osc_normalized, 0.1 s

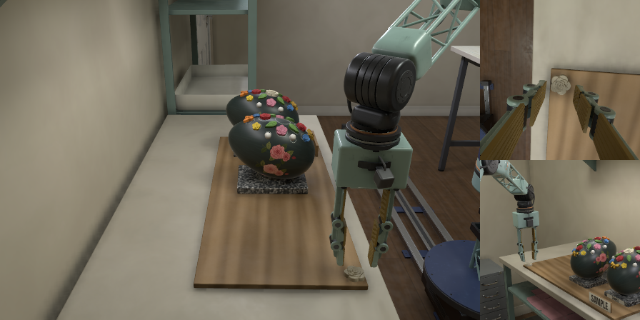R 765 730 927, -1 -1 -100, 100 -6 0, 51. Base. Camera 966 1412 1446, 3 -90 -43, -100 -3 -1

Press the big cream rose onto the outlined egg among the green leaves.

[0.000, 0.000, 0.000, 0.000, 0.000, 0.000, 0.42, 0.000, 0.000, 0.000]
